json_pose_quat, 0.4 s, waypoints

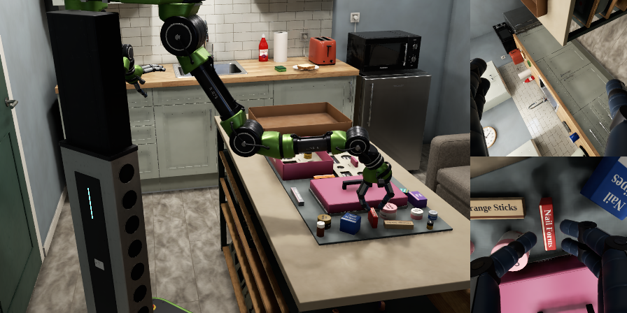R 342 -767 75, 0 0 -100, -56 83 0, 26, tips 0 -22 146, 12 21 146, -12 21 146. L 498 349 315, 89 -10 -45, -36 45 -82, 126, tips 0 75 145, 12 -74 147, -12 -74 147. Base. Camera -1055 -1222 827, 75 54 -38, 58 -82 -2
{"right": {"position": [0.342, -0.767, 0.075], "rotation": [0.000, -0.296, 0.955, 0.000], "gripper": 0.026, "thumb": [0.000, -0.022, 0.146], "index": [0.012, 0.021, 0.146], "middle": [-0.012, 0.021, 0.146]}, "left": {"position": [0.498, 0.349, 0.315], "rotation": [0.423, -0.423, 0.739, -0.309], "gripper": 0.126, "thumb": [0.000, 0.075, 0.145], "index": [0.012, -0.074, 0.147], "middle": [-0.012, -0.074, 0.147]}, "base": [0.000, 0.000, 0.000]}

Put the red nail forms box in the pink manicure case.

{"right": {"position": [0.341, -0.769, 0.054], "gripper": 0.018, "thumb": [0.000, -0.017, 0.146], "index": [0.012, 0.017, 0.146], "middle": [-0.012, 0.017, 0.147]}, "left": {"position": [0.499, 0.350, 0.315], "rotation": [0.421, -0.428, 0.738, -0.308]}, "base": [0.000, 0.000, -0.001]}
